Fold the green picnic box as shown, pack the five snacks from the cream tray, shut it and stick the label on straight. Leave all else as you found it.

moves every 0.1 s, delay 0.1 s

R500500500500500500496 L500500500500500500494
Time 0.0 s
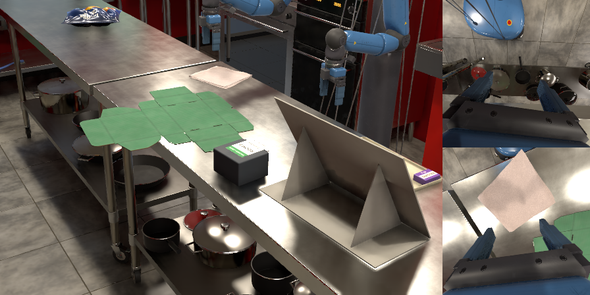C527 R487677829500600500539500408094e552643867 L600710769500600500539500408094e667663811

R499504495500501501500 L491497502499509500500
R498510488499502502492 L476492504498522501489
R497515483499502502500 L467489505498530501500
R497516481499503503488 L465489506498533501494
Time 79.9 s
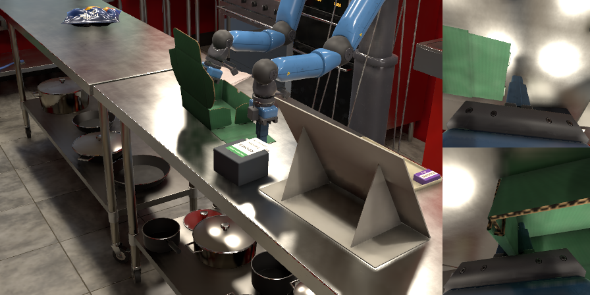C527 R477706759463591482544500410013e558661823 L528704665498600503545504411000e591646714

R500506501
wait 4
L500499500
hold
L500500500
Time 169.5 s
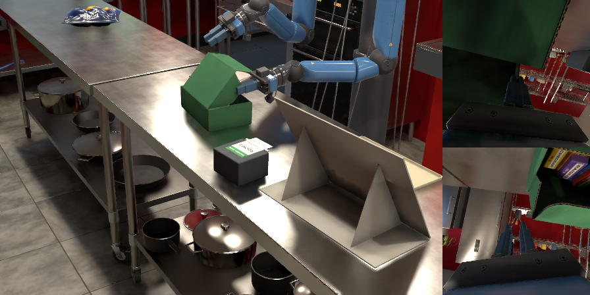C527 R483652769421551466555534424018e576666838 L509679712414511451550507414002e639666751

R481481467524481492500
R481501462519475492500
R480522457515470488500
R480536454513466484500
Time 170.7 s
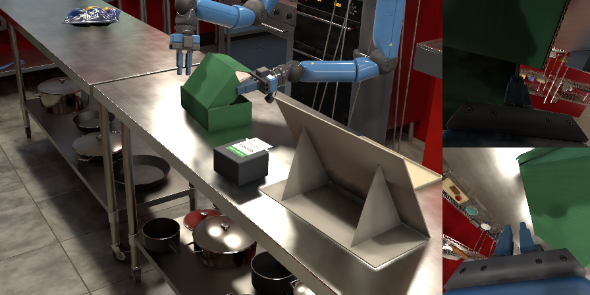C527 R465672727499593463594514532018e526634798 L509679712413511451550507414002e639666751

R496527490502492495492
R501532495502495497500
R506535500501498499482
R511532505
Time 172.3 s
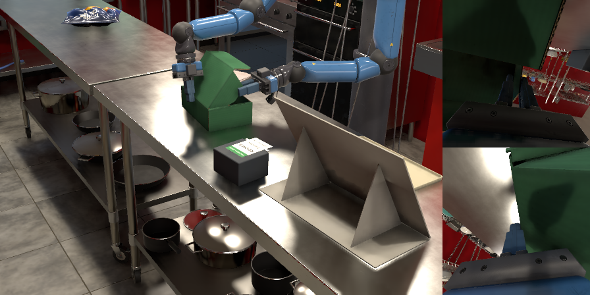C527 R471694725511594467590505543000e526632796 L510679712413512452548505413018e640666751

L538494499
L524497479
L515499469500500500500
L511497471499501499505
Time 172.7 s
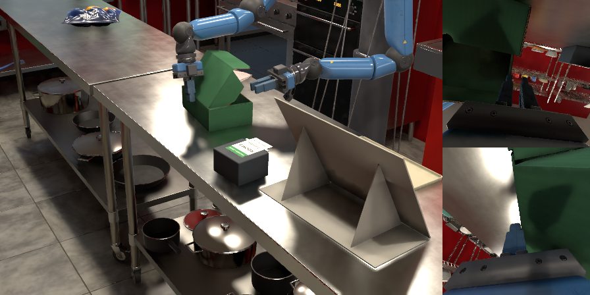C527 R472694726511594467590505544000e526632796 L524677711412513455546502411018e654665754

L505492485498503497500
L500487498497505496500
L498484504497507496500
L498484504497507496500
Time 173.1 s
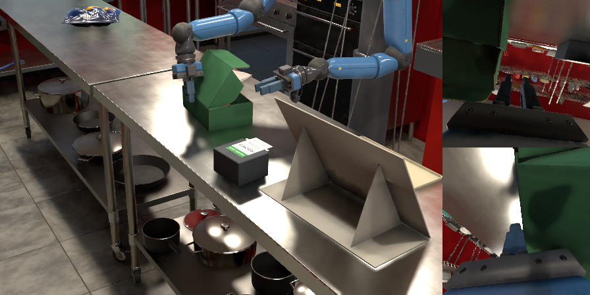C527 R471695725511594467590505543000e526632796 L527674704410516458542499409023e654664758

L497482504495509494510
L494474507493514490500
R500501500 L491465510491519487500
L490462512489521486511
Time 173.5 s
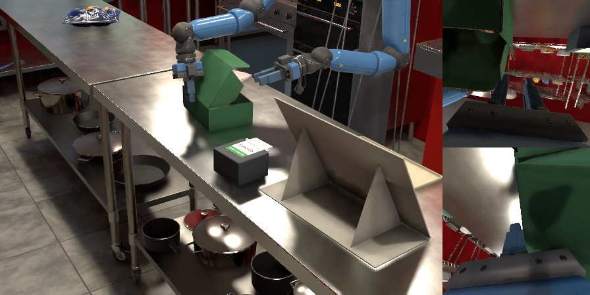C527 R471694726511594467590505544000e525632796 L525665706407523471527488405033e651665758

L489464515488524483500
L487466517486528480500
L484474521485529480509
L482489525485527480500
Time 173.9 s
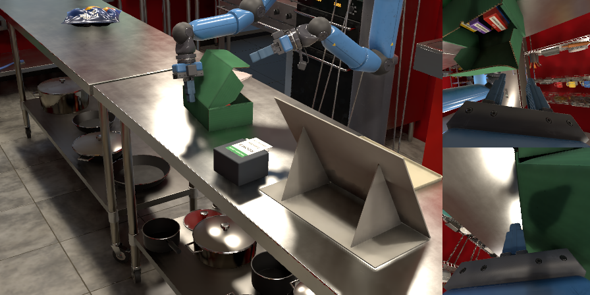C527 R471695726511594467590505543000e526632796 L520649713410543499486469406044e632666748

L479500530485527480509
L476504536485527480500
L474509542484527480510
L472514546483528480500
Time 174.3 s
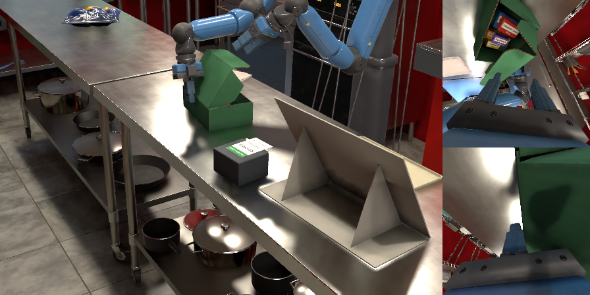C527 R471695725511594467590505543000e526632796 L511647725431569520441460430062e606660738

L478513538487522485500
L490506519494510493500
hold
hold
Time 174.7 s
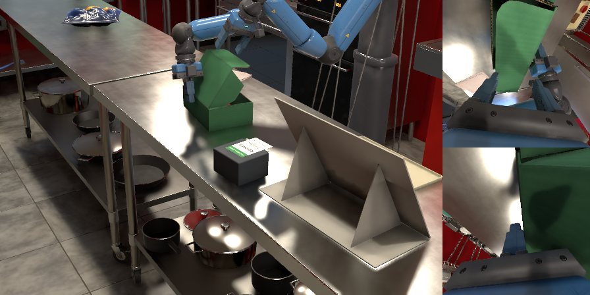C527 R471695726511594467590505543000e526632796 L502652740454586523415466459072e589653740

hold
hold
hold
L496509496500503499500
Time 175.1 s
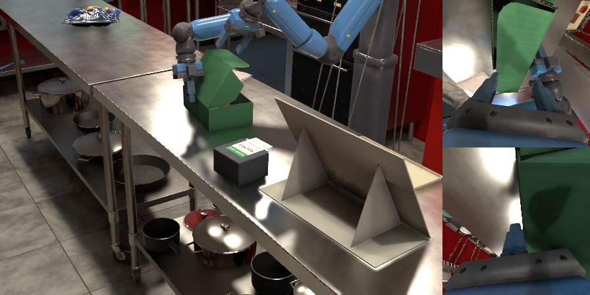C527 R471695725511594467590505544000e526632796 L503652740454586523415466459072e589653740

L494517493501505498500
L495521494502503497500
L497522497502501496500
L498522498
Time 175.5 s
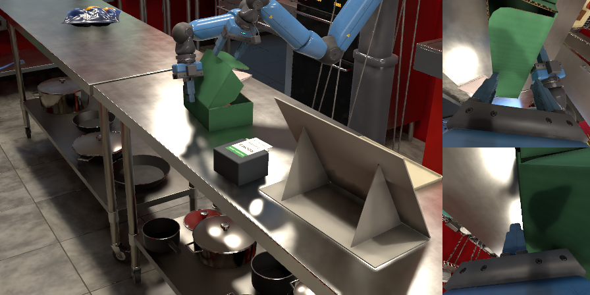C527 R471695726511594467590505543000e526632796 L501658738458587526413469463072e589653739

L499522499500500500500
L499523499498500503500
L499522499497500506496
L500522500497500507500
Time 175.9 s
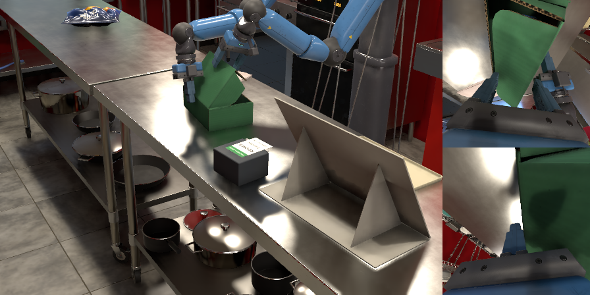C527 R471695726511594467590505543000e526632796 L500668737459587526412469463072e592655739

L500521500497500506500
L499513500
hold
hold
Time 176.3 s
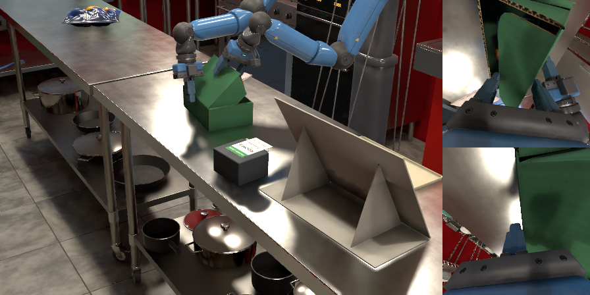C527 R472695726511594467590505543000e526632796 L500675737451584523415461464069e599658741

L499502500500500500497
L499502500501500500509
hold
hold
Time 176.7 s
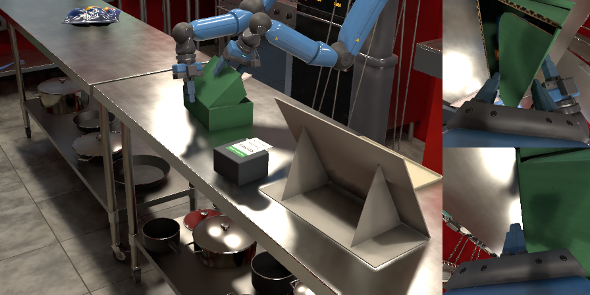C527 R471695726511594467590505543000e526632796 L500676737451584523415460464066e600658741

L501510501499500501497
L502517501498500503490
L507519503498500504487
L510515505499500504500
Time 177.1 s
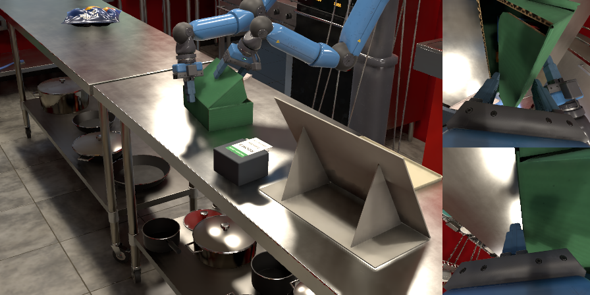C527 R471695726511594467590505543000e526632796 L500679738449583522416458465068e602660742

L508510504
hold
L501502501500500499497
hold
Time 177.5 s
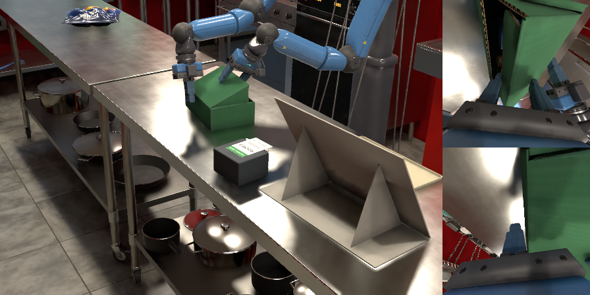C527 R471695726511594467590505543000e526632796 L503683739445581521418454466057e608662744

hold
hold
L507504503502500495519
L512507506503500492539
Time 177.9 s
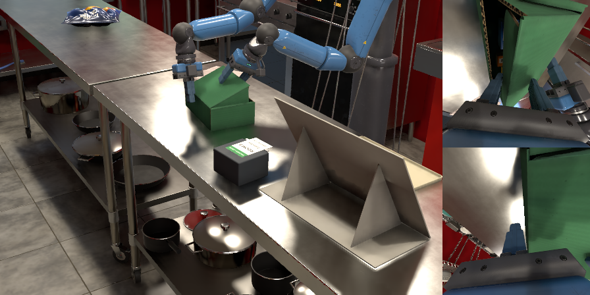C527 R471695726511594467590505543000e526632796 L503683739446581521418454466055e608662744

L513508507504500491500
L511507506504500492500
L507505504502500495500
hold
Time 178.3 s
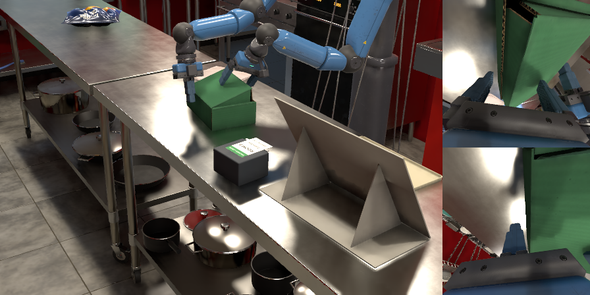C527 R471695726511594467590505543000e526632796 L508686741454585525414464463094e608662744

hold
hold
L503508502501500498500
L505515503502500496500
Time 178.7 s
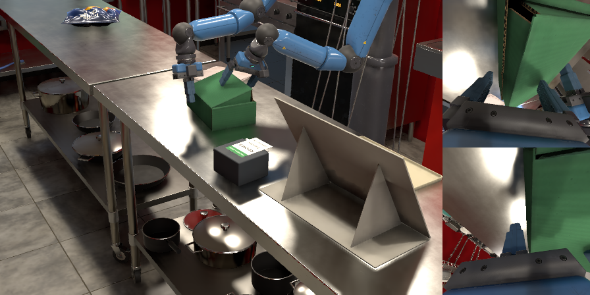C527 R471695726511594467590505543000e526632796 L508686741455586525414465463094e608662744

L506518503502500496500
L506516503502500496500
L504510503
L502504502
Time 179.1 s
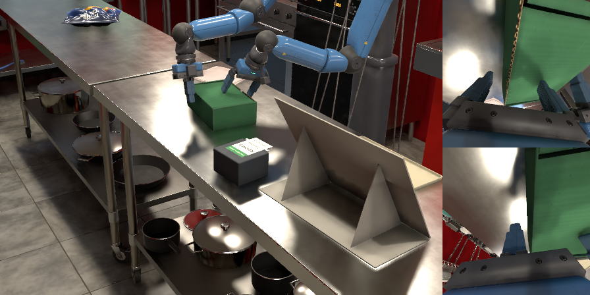C527 R471695726511594467590505543000e526632796 L510693742458587527412470462094e610662744

hold
hold
R485482493 L502476501
R473464487 L502452501
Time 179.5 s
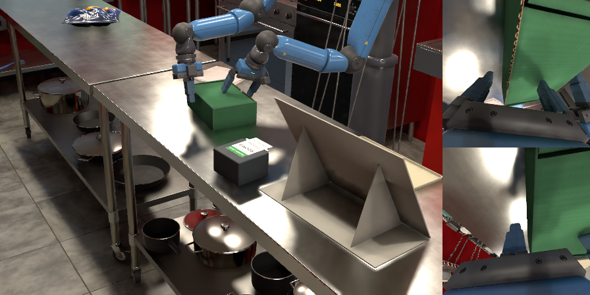C527 R471694725511594467590505543000e526632796 L511692742459587526412470462094e610662744

R479454490 L500459496499500500500
R494456498501501499500 L501484490498499501494
R501463501501505500500 L504494482497497503500
R505472502500508500510 L507495473495496506488
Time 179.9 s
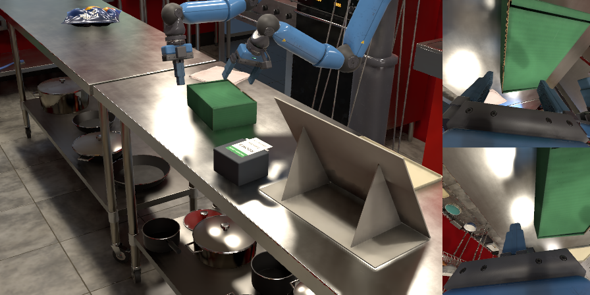C527 R463675722510594467591505542000e519620792 L511679739458587524413468462094e606661743

R509479503501512499507 L510496463492495508500
R509481503502518498509 L512498455489493510491
R511484503502524498500 L513498445487491512500
R513486504502529498510 L515498436486490513488
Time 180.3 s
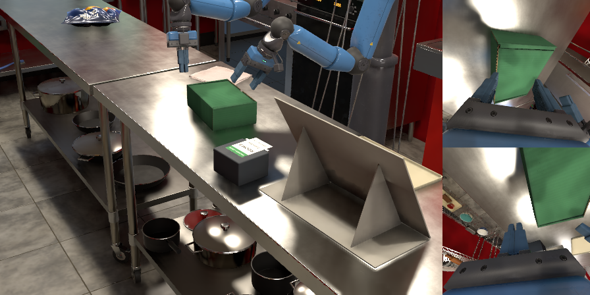C527 R466666723504594467598503520004e523626793 L515678722445583508422452460073e614663742

R515488506503534497500 L517499428483489515500
R517489507503540497513 L519499421481487518487
R519492508504546497500 L522499412479485520500
R521494508504549496505 L524499408478485520492
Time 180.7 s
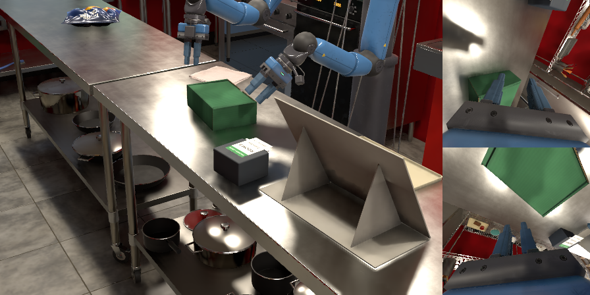C527 R473661726490596473594499465021e530634794 L523677689428566478444426463048e626666744

R518496507504542497500 L521499420481487518500
R514498505503534498504 L516500434485489514492
R512500505503530497500 L513500442487490512500
R511500505502526497500 L512499448488491511500
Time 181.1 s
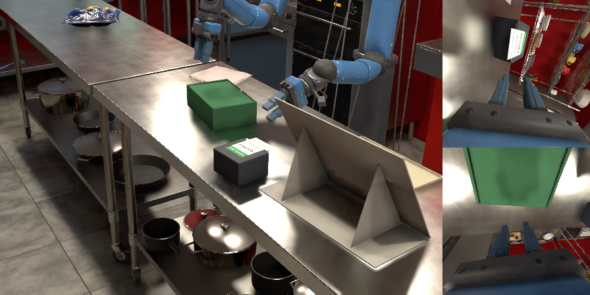C527 R481659729482597486557499418030e537638792 L532677656422538451469408477032e631666745

R506500503501516499500 L508499468492494507500
R503500501 L503499489
R501499501 L501499499
hold
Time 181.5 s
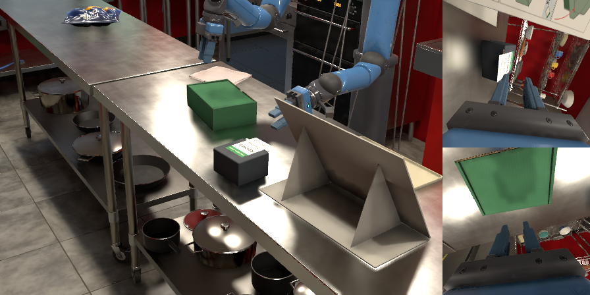C527 R483659730481598491540500408030e539638791 L535677644422526443479404485032e629666742

hold
hold
L497518498
L495533495500499500497
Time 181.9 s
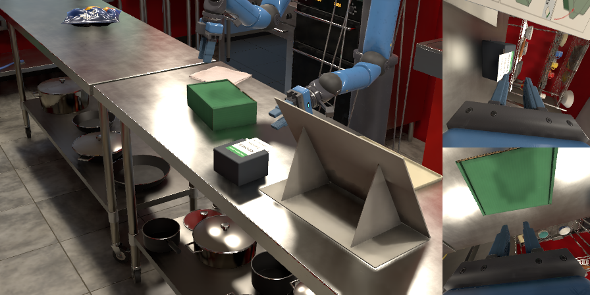C527 R483659730481598491540500409030e539638791 L534678645423526442479404485032e629666742

L493528493
L491516492500500500500
L486506489
L483502488
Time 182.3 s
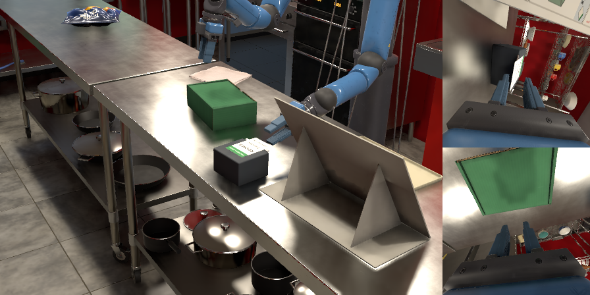C527 R483659730481598491540500409030e539638791 L531688641423526442479403485032e626665738

L488500492
hold
hold
L501499501500500500471
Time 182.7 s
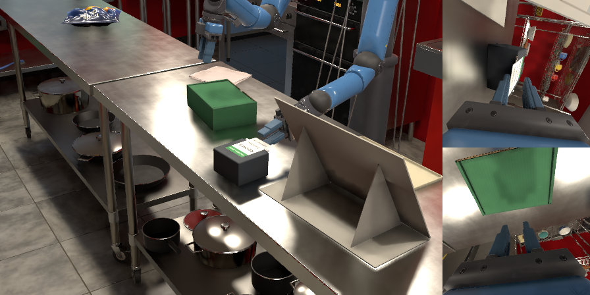C527 R483659730481598491540500409030e539638791 L526689638423526442479404484029e622664734

hold
hold
hold
hold
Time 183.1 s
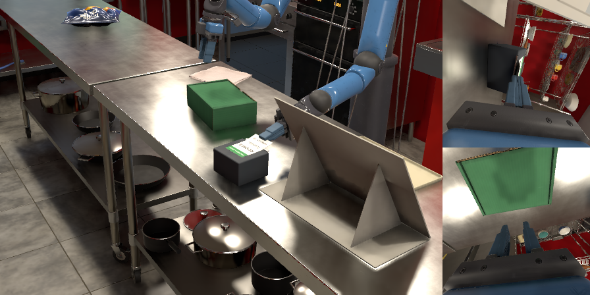C527 R483659730481598491540500409030e539638791 L527688639423526442479404484000e622664734

L500500499
hold
hold
L499493498
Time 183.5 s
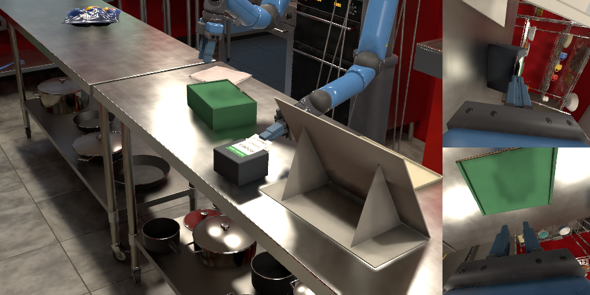C527 R483659730481598491540500409030e539638791 L527689639423526442479404484000e622664734

L497485498
L496476497
L496469497
L499465499
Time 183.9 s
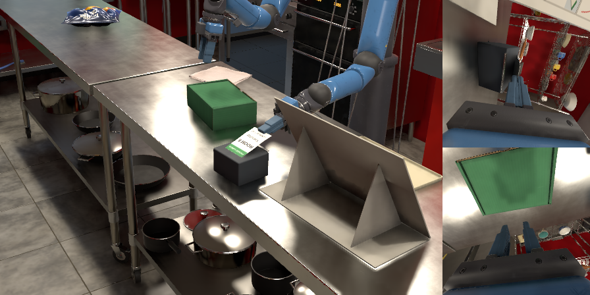C527 R483659730481598491540500409030e539638791 L526681637423526442479404484000e622664733

L500467500
L501480501
hold
hold
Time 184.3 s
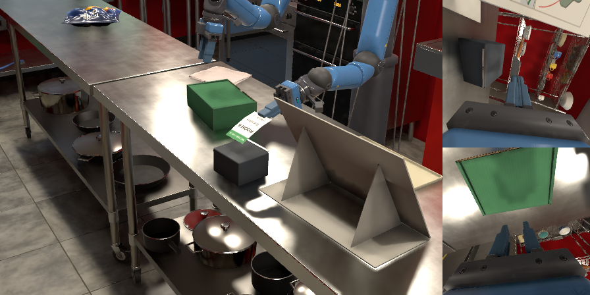C527 R483659730481598491540500409030e539638791 L526670638423526442479404484000e621663733

hold
L491500537500502501500
L484499573500505500500
L482498586500506500500
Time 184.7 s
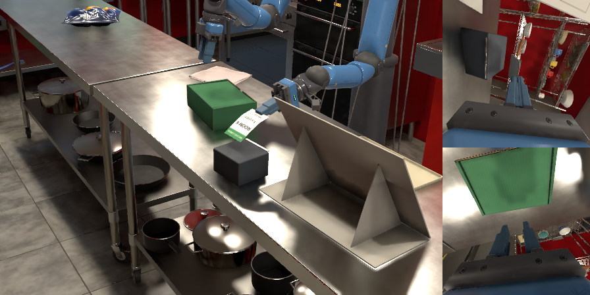C527 R483659729481598492540500409030e539638791 L523671648422526444479404484000e623664736

L483497584500505501500
L484499578500505501500
L484500572500506500500
L484500567500506500500
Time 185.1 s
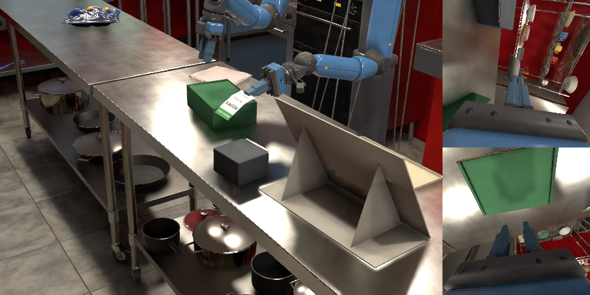C527 R483659730481598491540500409030e539638791 L516670683418526450478403486000e633666749

L485500564500505500500
L487500561500504500500
L488499557500504501500
L489499551500504501500
